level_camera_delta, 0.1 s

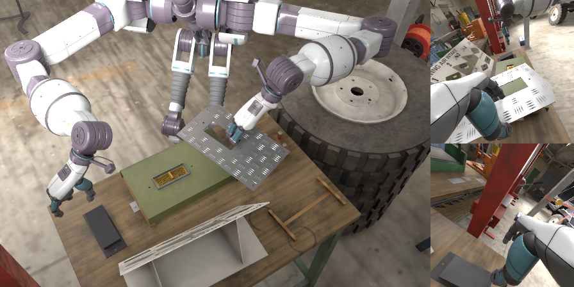R -420 1108 628, -2 100 -1, -82 -2 -57, 49, tips 22 11 153, 22 105 155, 9 54 93. L 87 1070 885, -9 97 24, 66 -12 75, 59, tips 21 -18 153, 33 -99 154, 9 -97 154. Base. Camera 1255, 0 79 61, 100 0 0

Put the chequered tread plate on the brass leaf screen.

R500499501500500500501t500500500i500500500m499500500 L489498503500490500485t503469494i499518498m500514496 B500500500
